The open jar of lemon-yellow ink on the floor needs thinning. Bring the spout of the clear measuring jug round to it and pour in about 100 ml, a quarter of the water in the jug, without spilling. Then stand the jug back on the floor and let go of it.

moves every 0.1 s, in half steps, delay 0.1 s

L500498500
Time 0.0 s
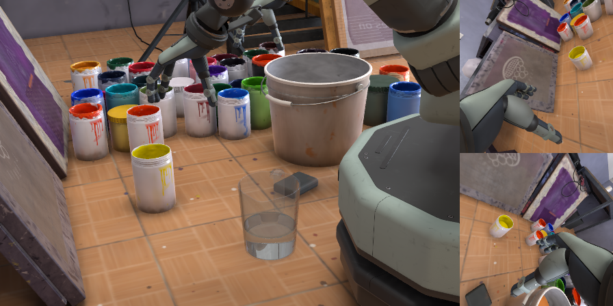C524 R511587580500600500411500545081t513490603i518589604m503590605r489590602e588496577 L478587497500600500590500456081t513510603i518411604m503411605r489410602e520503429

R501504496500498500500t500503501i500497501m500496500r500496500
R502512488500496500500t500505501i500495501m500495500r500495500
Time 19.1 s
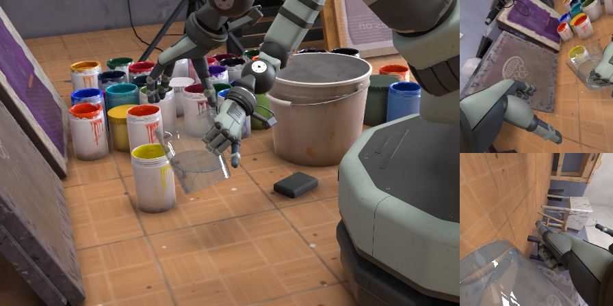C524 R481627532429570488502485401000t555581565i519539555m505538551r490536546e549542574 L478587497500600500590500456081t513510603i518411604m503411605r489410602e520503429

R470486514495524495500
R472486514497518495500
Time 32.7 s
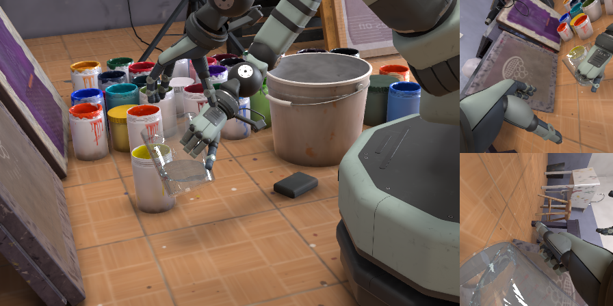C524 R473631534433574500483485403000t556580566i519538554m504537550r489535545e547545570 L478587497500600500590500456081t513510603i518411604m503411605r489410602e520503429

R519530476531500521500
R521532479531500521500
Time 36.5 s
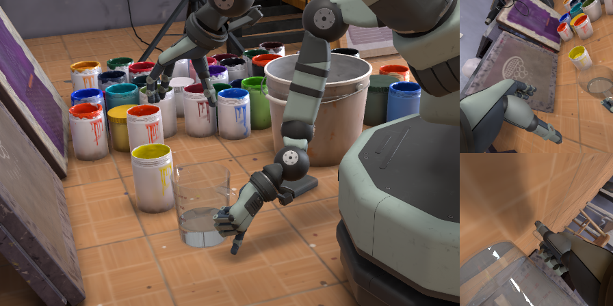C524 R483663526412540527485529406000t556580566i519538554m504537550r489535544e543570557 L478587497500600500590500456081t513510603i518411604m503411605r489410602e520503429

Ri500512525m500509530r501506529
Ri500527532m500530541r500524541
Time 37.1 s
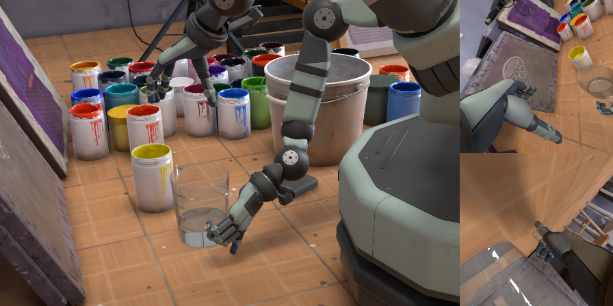C524 R483663526412540527485529406000t554580567i519563587m504566592r489561588e543570557 L478587497500600500590500456081t513510603i518411604m503411605r489410602e520503429

hold
R505498493
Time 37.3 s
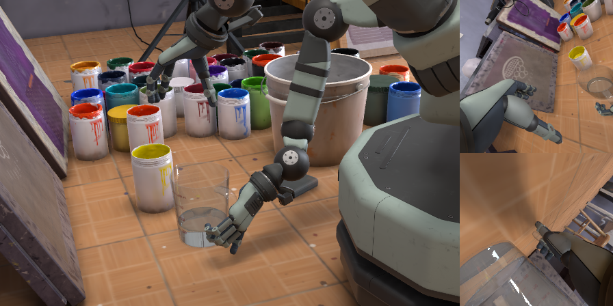C524 R483663526412540527485529406000t554581567i519567588m504570593r489565589e543570557 L478587497500600500590500456081t513510603i518411604m503411605r489410602e520504429

R515496480
R527484463
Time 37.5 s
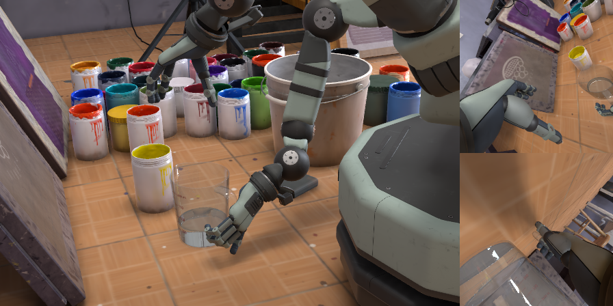C524 R484663525412540527485529406000t554581567i520567588m504570593r489566589e543570556 L478587497500600500590500456081t513510603i518411604m503411605r489410602e520504429

R535468452e496474497
R532448456e498464514
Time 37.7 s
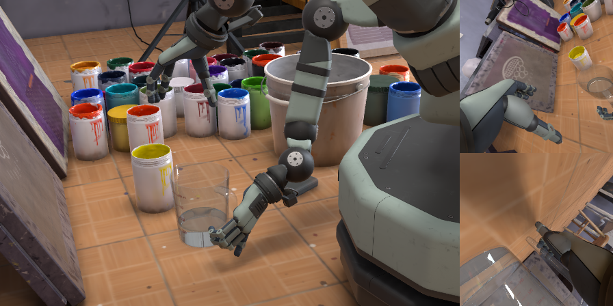C524 R486662522412540527485529406000t554581567i520568588m504571593r489566589e543569555 L478587497500600500590500456081t513510603i518411604m503411605r489410602e520504429

R524432469e498450518
R515424480e498436512
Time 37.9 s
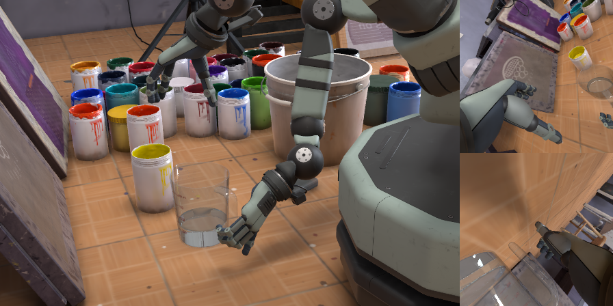C524 R490657517412540527485529406000t554581567i520568588m504571593r489566589e543565556 L478587497500600500590500456081t513510603i518411604m503411605r489410602e520503429

R510418485e501428510
R505418491e506430515
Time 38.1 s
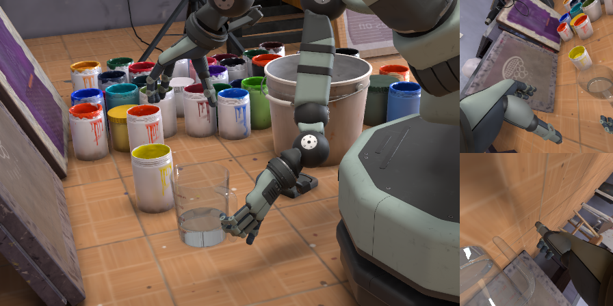C524 R492649514412540527485529406000t554581567i520568588m504571593r489566589e542558557 L478587497500600500590500456081t513510603i518411604m503411605r489410602e520504429

R503422494
R505442497
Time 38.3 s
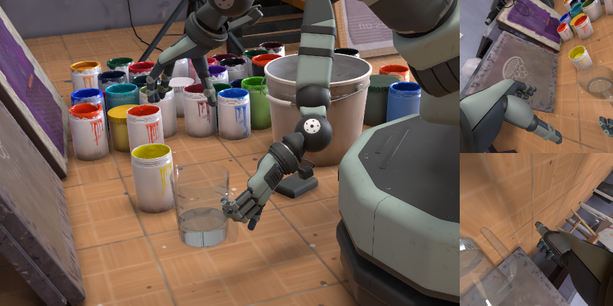C524 R492640513412540527485529406000t554581567i520568588m504571593r489566589e543550559 L478587497500600500590500456081t513510603i518411604m503411605r489410602e520503429

R502462498
R500482500
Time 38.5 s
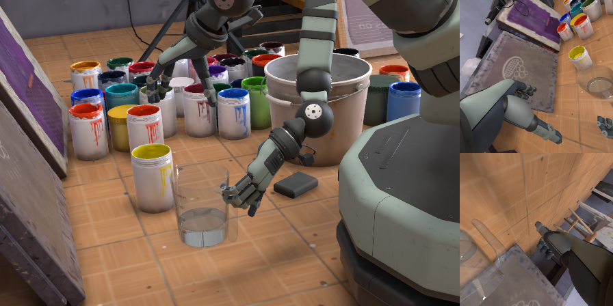C524 R493634513412540527485529406000t554581567i520568588m504571593r489566589e544545560 L478587497500600500590500456081t513510603i518411604m503411605r489410602e520504429

R500494500
hold
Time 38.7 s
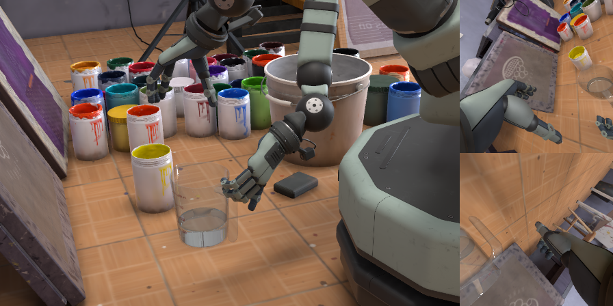C524 R493632513412540527485529406000t554581567i520568588m504571593r489566589e544543560 L478587497500600500590500456081t513510603i518411604m503411605r489410602e520504429

hold
hold
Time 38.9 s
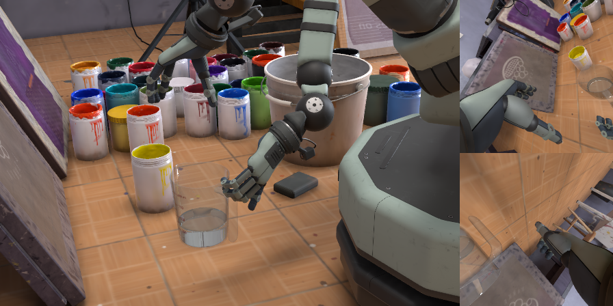C524 R493632513412540527485529406000t554581567i520568588m504571593r489566589e544543560 L478587497500600500590500456081t513510603i518411604m503411605r489410602e520504429

hold
hold
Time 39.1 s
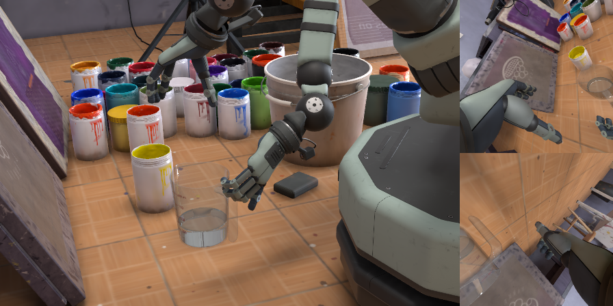C524 R493632513412540527485529406000t554581567i520568588m504571593r489566589e544543560 L478587497500600500590500456081t513510603i518411604m503411605r489410602e520504429

hold
hold
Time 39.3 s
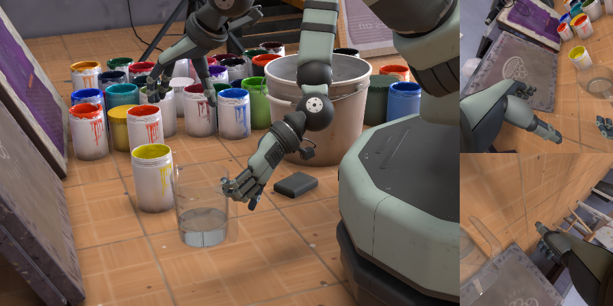C524 R493632513412540527485529406000t554581567i520568588m504571593r489566589e544543560 L478587497500600500590500456081t513510603i518411604m503411605r489410602e520504429

hold
hold
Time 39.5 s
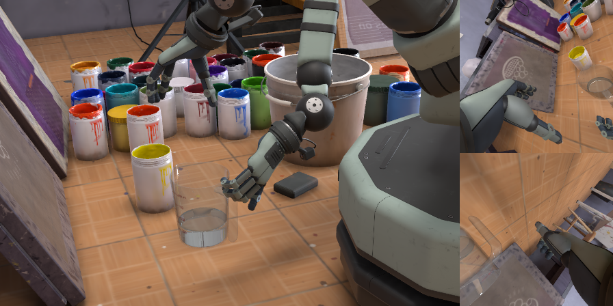C524 R493632513412540527485529406000t554581567i520568588m504571593r489566589e544543560 L478587497500600500590500456081t513510603i518411604m503411605r489410602e520504429

hold
hold
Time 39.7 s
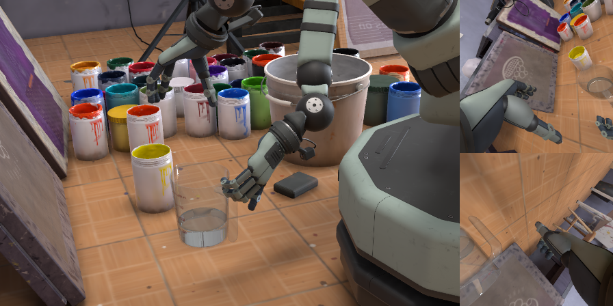C524 R493632513412540527485529406000t554581567i520568588m504571593r489566589e544543560 L478587497500600500590500456081t513510603i518411604m503411605r489410602e520504429

hold
hold
